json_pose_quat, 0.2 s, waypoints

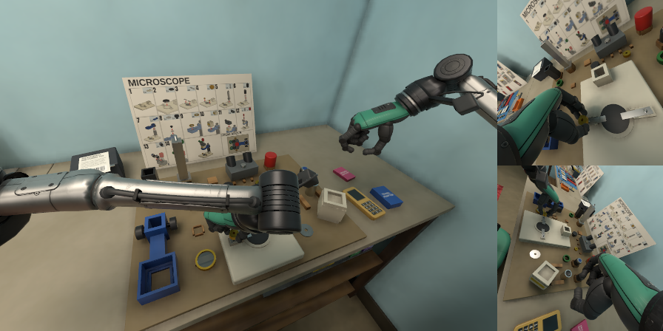R 503 -404 182, 0 0 -100, 46 89 0, 10, tips 18 30 106, 18 65 108, 6 44 74, -10 40 66, -21 39 59. L 418 -68 72, -1 1 -100, -89 -45 1, 14, tips 16 -30 124, 24 -59 126, 6 -60 126, -10 -43 56, -22 -42 51. Base. Head -14 26. Camera 183 -23 440, 76 -22 -61, -24 -97 5
{"right": {"position": [0.503, -0.404, 0.182], "rotation": [0.001, -0.234, -0.972, 0.001], "gripper": 0.010, "thumb": [0.018, 0.030, 0.106], "index": [0.018, 0.065, 0.108], "middle": [0.006, 0.044, 0.074], "ring": [-0.010, 0.040, 0.066], "little": [-0.021, 0.039, 0.059]}, "left": {"position": [0.418, -0.068, 0.072], "rotation": [0.001, -0.852, 0.524, 0.010], "gripper": 0.014, "thumb": [0.016, -0.030, 0.124], "index": [0.024, -0.059, 0.126], "middle": [0.006, -0.060, 0.126], "ring": [-0.010, -0.043, 0.056], "little": [-0.022, -0.042, 0.051]}, "base": [0.000, 0.000, 0.000], "head": [-0.250, 0.452]}

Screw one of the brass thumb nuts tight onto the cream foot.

{"right": {"thumb": [0.018, 0.030, 0.107], "index": [0.018, 0.064, 0.108], "middle": [0.006, 0.043, 0.073], "little": [-0.021, 0.039, 0.058]}, "left": {"position": [0.418, -0.068, 0.071], "rotation": [0.000, -0.852, 0.524, 0.007], "gripper": 0.000, "thumb": [0.016, -0.039, 0.121], "index": [0.023, -0.055, 0.124], "middle": [0.006, -0.055, 0.124], "ring": [-0.010, -0.042, 0.056], "little": [-0.021, -0.041, 0.052]}, "head": [-0.249, 0.453]}
